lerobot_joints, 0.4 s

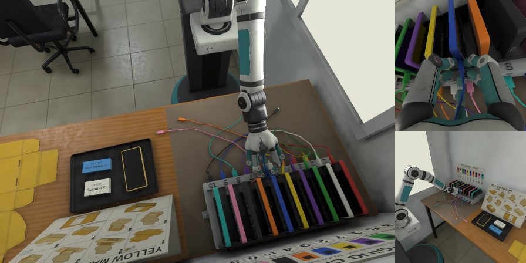R joints 1 29 110 159 18 1, 771 20 910, 84 10 -53, -48 -33 -82, 29, tips 0 -24 147, 22 -7 146, 14 19 146, -11 17 145, -24 -8 144. Torso joints 564. Base. Camera 866 -227 1599, -39 5 -92, 18 98 -2
{"j1.pos": 0.6, "j2.pos": 28.5, "j3.pos": 110.2, "j4.pos": 158.6, "j5.pos": 17.5, "j6.pos": 1.0, "grip.pos": 18, "thumb_x.pos": 0.0, "thumb_y.pos": -23.7, "thumb_z.pos": 146.9, "index_x.pos": 22.4, "index_y.pos": -7.3, "index_z.pos": 146.3, "middle_x.pos": 13.8, "middle_y.pos": 18.7, "middle_z.pos": 146.5, "ring_x.pos": -11.4, "ring_y.pos": 16.9, "ring_z.pos": 145.0, "little_x.pos": -23.6, "little_y.pos": -7.8, "little_z.pos": 143.7, "t1.pos": 564.3, "forward.pos": 0.0, "left.pos": 0.0, "turn_left.pos": 0.0}

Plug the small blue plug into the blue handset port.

{"j1.pos": 1.5, "j2.pos": 27.5, "j3.pos": 113.0, "j4.pos": 158.2, "j5.pos": 22.1, "j6.pos": 0.1, "grip.pos": 22, "thumb_x.pos": 0.0, "thumb_y.pos": -23.1, "thumb_z.pos": 147.0, "index_x.pos": 22.4, "index_y.pos": -7.1, "index_z.pos": 146.2, "middle_x.pos": 13.7, "middle_y.pos": 19.4, "middle_z.pos": 146.4, "ring_x.pos": -18.0, "ring_y.pos": 21.9, "ring_z.pos": 147.2, "little_x.pos": -31.1, "little_y.pos": -11.7, "little_z.pos": 146.2, "t1.pos": 564.2, "forward.pos": 0.0, "left.pos": 0.3, "turn_left.pos": 0.0}
